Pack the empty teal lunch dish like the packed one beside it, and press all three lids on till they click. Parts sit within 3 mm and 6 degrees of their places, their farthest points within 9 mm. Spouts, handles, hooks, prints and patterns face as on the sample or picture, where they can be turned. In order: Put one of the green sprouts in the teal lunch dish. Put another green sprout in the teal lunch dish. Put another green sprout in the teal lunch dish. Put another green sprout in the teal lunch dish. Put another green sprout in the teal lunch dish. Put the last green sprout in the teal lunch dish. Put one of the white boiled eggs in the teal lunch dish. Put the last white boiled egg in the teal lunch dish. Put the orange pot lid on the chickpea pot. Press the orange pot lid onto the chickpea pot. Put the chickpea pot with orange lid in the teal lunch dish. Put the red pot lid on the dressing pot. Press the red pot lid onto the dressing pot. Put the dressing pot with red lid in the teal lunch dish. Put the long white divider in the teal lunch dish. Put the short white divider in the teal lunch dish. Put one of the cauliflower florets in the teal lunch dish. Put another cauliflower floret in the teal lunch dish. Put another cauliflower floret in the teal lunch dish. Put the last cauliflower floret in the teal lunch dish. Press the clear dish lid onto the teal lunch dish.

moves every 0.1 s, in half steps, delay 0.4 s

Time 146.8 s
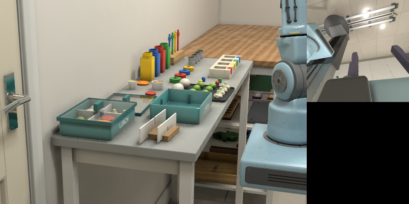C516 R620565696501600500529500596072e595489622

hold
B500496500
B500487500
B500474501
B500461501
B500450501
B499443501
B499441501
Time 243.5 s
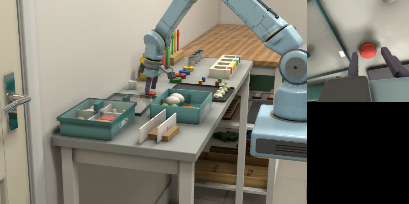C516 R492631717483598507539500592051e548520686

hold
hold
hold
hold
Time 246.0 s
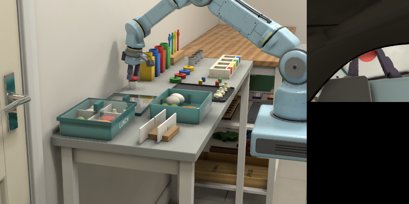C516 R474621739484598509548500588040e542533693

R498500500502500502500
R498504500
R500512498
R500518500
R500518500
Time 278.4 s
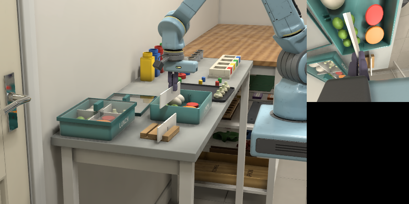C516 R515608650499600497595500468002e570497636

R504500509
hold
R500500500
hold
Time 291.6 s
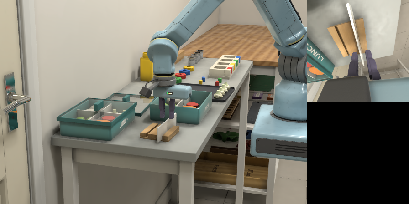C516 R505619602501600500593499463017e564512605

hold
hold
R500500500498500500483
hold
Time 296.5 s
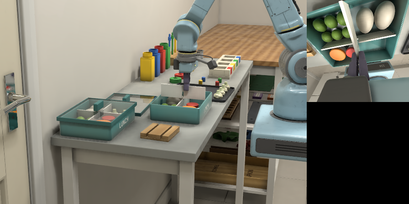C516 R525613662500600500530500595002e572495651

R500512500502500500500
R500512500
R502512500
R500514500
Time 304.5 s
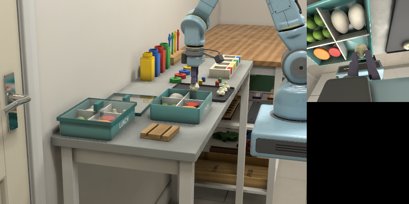C516 R532610676500600500530500595016e577493659

R496550501
R496536501
R500522500
hold
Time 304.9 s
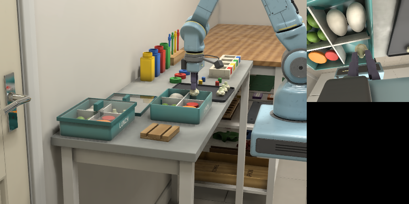C516 R533618677501600500530500596016e569497661

R500502500500500500505
hold
hold
hold
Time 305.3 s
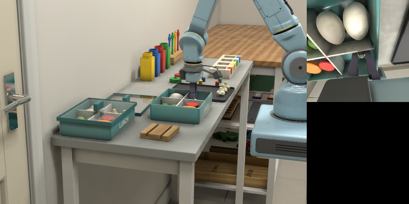C516 R532625677501600500530500596016e564500663

hold
hold
R500488500
R500474500
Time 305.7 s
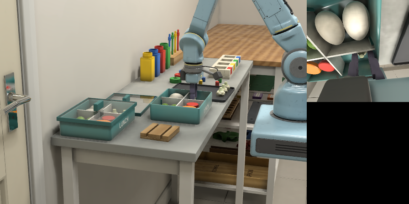C516 R532625677501600500529500596021e564500663

R502462502
R506460507
R520474526
R539492547500500500504
R555500568
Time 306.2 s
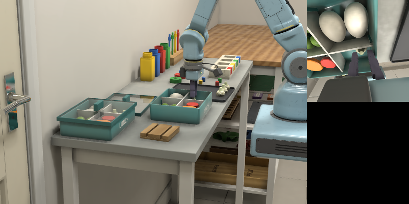C516 R532620677501600500530500596021e569498662

R566500582
R572500589500500502500
R572502589
R564506581500502500500
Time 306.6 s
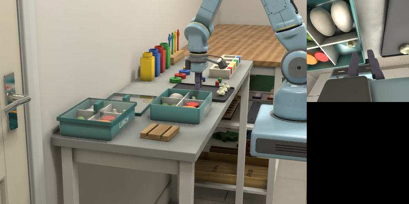C516 R542617688501600500529500596025e575495666

R556510570
R539510547
R522508526
hold
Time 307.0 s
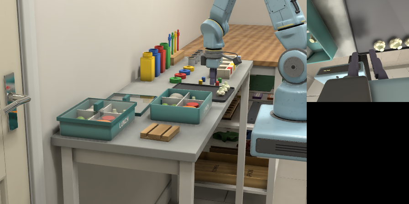C516 R556618707500600499530501595025e583495677

R500502502
hold
hold
R500510500
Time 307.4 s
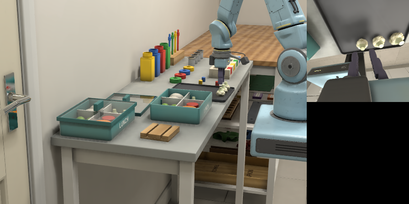C516 R561619712500600500530500595025e584496682

R502520500
R500528502
R500530502
R501522504
R503508504
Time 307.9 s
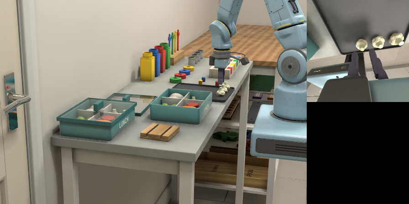C516 R561621712500600500530500595025e583497683

hold
hold
R498500502500498500489
hold
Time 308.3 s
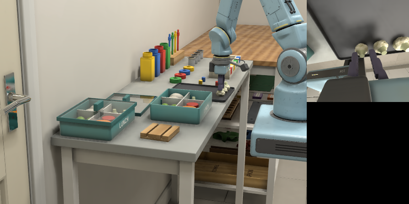C516 R561626712500600500530500595025e580499687

R500500500500500500500
hold
hold
hold
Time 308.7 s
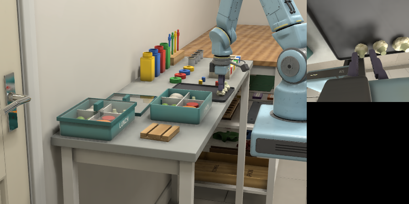C516 R561626713500600500529500596017e580499687

hold
R500490500
R500476500
R499452496e523474456
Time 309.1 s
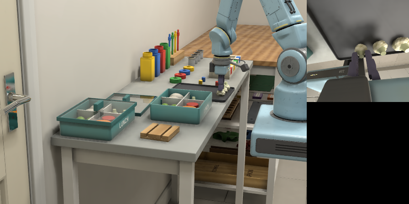C516 R561626713500600500530500595016e580499687

R494434491
R480440472
R466458454
R453480432
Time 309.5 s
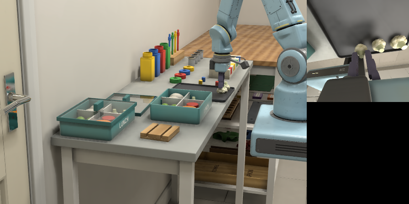C516 R561618712500600500530500595016e583496682

R444494418
R438500409
R437502407
R440500408
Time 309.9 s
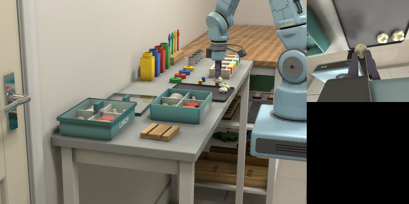C516 R554610703500600500530500595016e587492671

R441500414
R444500420
R453500430
R468500454
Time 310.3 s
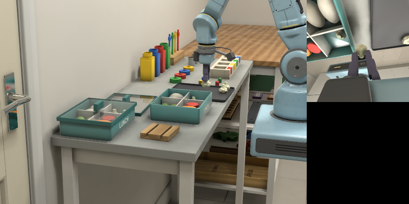C516 R539610681500600500530500595016e582492662

R484500475
R494500491
hold
hold
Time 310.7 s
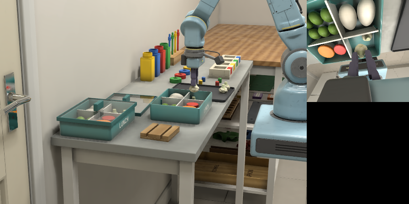C516 R530610668500600500530500595016e577493656

hold
R500506500
R500516500
R500532500
R500544500
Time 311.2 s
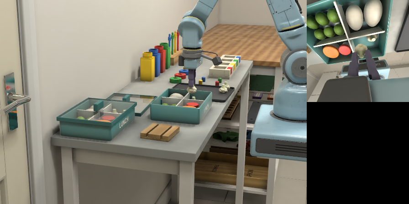C516 R530610667500600500530500595016e577493656

R498550500
R496550501
R498536500
R498520500
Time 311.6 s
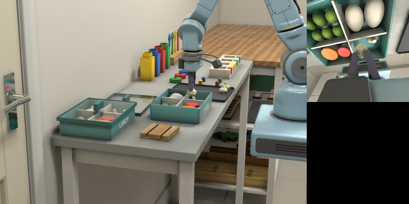C516 R530615667500600500530500595016e571496657

R500508500
R500502500500500500505
R500500500
hold
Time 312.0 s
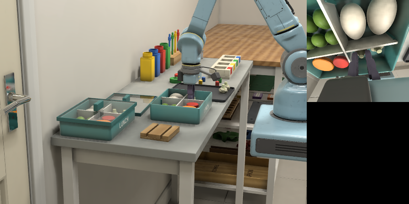C516 R529625667500600500530500595016e564500659

hold
hold
hold
R500486500
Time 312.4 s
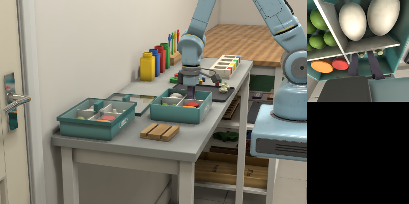C516 R529625667500600500530500595021e563500659

R502472502
R508462509
R515460523
R532474553
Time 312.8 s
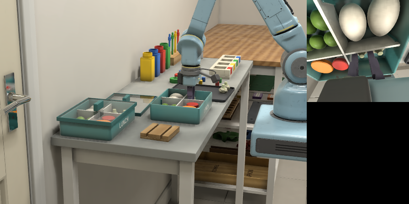C516 R529625667500600500530500595021e564500659

R549492576500500500504
R558500592
R561500595
R562500599
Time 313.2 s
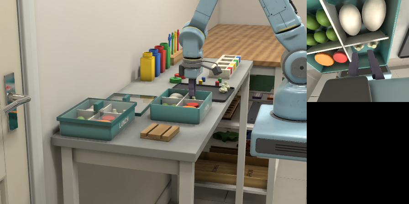C516 R531617671500600500530500595021e573495660

R562500601
R564504601
R561506595
R556508590
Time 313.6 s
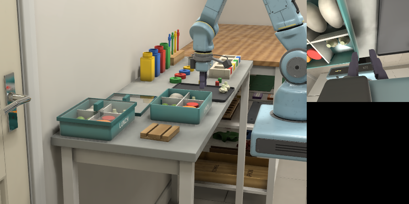C516 R544617691500600499530501595025e579494671

R552508581
R534508556
R516506527
R506504511
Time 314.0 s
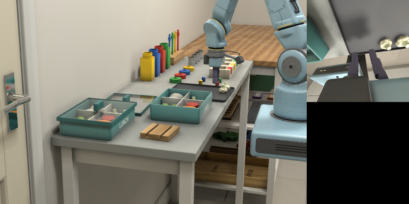C516 R558617712500600499530501596025e585496683

hold
hold
hold
hold
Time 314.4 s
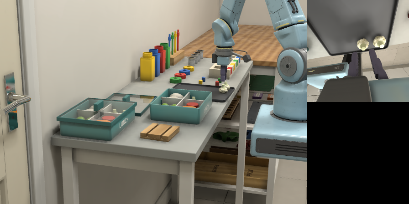C516 R565619723500600500530500596025e587497688

R500508500
R500520500
R498530500
R500530500
R500520502
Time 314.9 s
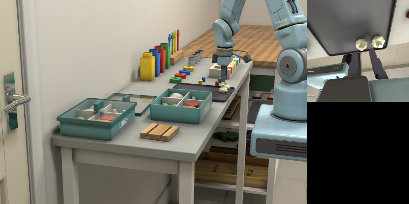C516 R565619723500600500530500596025e587498689

R501508506
hold
hold
R500498500502500500490
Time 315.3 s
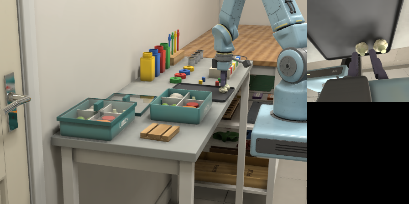C516 R565625723500600500530500595025e584501693

hold
R500500500500500500500
hold
R500500500500500500497
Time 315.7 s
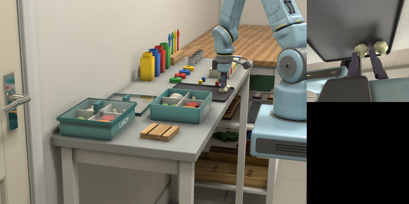C516 R565626724500600500530500595025e584501693

hold
hold
hold
R500490500
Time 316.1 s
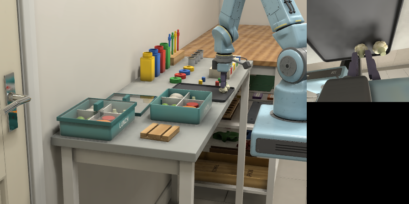C516 R565625724500600500530500595016e584501693

R500476500
R499454496
R496436491
R486440470
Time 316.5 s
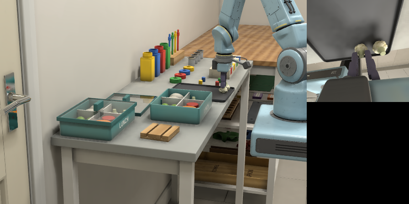C516 R565624724500600500530500595015e584500693

R475458448
R462478424
R456492407
R453500402
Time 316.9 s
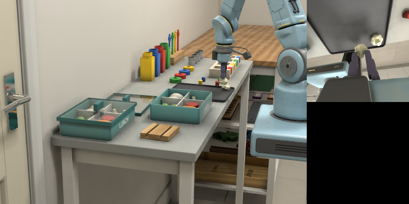C516 R564613721500600501530499595015e589494683

R453502402
R453500402
R453500404
R457500411
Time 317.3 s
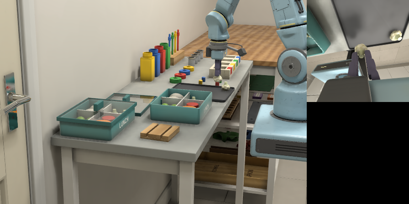C516 R553610699500600501530499595015e589491671

R464500424
R477500450
R488500474
R494500491
